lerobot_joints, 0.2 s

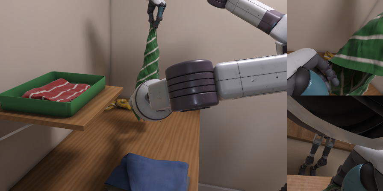R joints 136 36 -112 64 143 -116 -118, 703 -278 592, 4 -3 -100, -88 47 -5, 0, tips 19 47 154, 30 61 154, 6 61 154. L joints 100 26 -114 90 35 4 119, 701 -188 197, -32 -80 -50, -93 36 1, 40, tips 21 -28 153, 30 -88 154, 6 -88 155. Torso joints 525. Base. Camera 468 974 669, 20 -92 -33, -97 -23 4
{"right_j1.pos": 136.3, "right_j2.pos": 35.8, "right_j3.pos": -112.3, "right_j4.pos": 64.4, "right_j5.pos": 143.3, "right_j6.pos": -116.0, "right_j7.pos": -117.5, "right_grip.pos": 0, "right_thumb_x.pos": 19.3, "right_thumb_y.pos": 46.5, "right_thumb_z.pos": 153.6, "right_index_x.pos": 29.8, "right_index_y.pos": 61.3, "right_index_z.pos": 154.5, "right_middle_x.pos": 6.2, "right_middle_y.pos": 60.5, "right_middle_z.pos": 154.3, "left_j1.pos": 100.0, "left_j2.pos": 25.6, "left_j3.pos": -114.3, "left_j4.pos": 89.7, "left_j5.pos": 34.6, "left_j6.pos": 4.3, "left_j7.pos": 118.9, "left_grip.pos": 34, "left_thumb_x.pos": 21.2, "left_thumb_y.pos": -27.9, "left_thumb_z.pos": 153.0, "left_index_x.pos": 30.1, "left_index_y.pos": -88.3, "left_index_z.pos": 154.5, "left_middle_x.pos": 5.7, "left_middle_y.pos": -88.1, "left_middle_z.pos": 154.7, "t1.pos": 525.4, "forward.pos": 0.0, "left.pos": 0.0, "turn_left.pos": 0.0}

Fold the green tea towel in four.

{"right_j1.pos": 136.3, "right_j2.pos": 35.8, "right_j3.pos": -112.3, "right_j4.pos": 64.5, "right_j5.pos": 143.3, "right_j6.pos": -115.9, "right_j7.pos": -117.5, "right_grip.pos": 0, "right_thumb_x.pos": 23.3, "right_thumb_y.pos": 62.7, "right_thumb_z.pos": 147.8, "right_index_x.pos": 29.4, "right_index_y.pos": 50.2, "right_index_z.pos": 150.4, "right_middle_x.pos": 6.5, "right_middle_y.pos": 55.8, "right_middle_z.pos": 151.9, "left_j1.pos": 98.9, "left_j2.pos": 24.3, "left_j3.pos": -113.9, "left_j4.pos": 88.7, "left_j5.pos": 34.5, "left_j6.pos": 5.0, "left_j7.pos": 118.4, "left_grip.pos": 33, "left_thumb_x.pos": 21.4, "left_thumb_y.pos": -28.2, "left_thumb_z.pos": 153.1, "left_index_x.pos": 30.1, "left_index_y.pos": -87.6, "left_index_z.pos": 154.4, "left_middle_x.pos": 5.7, "left_middle_y.pos": -88.2, "left_middle_z.pos": 154.6, "t1.pos": 525.4, "forward.pos": 0.0, "left.pos": 0.0, "turn_left.pos": 0.0}
